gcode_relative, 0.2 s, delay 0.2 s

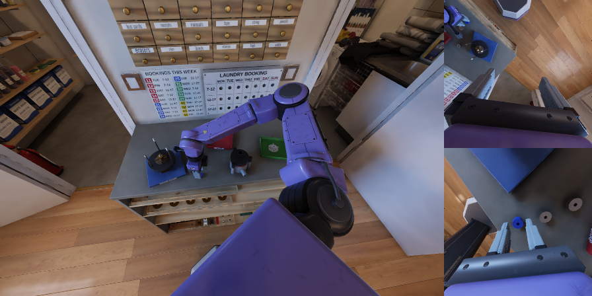R 442 -192 38, 0 0 -100, 67 -74 0, 34. L 540 171 484, 0 0 -100, 0 100 0, 94. Base. Head -40 50. Camera 109 -49 630, 49 -41 -77, -64 -77 0

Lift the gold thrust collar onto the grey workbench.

T1 G91 G1 X12.2 Y8.4 Z43.8
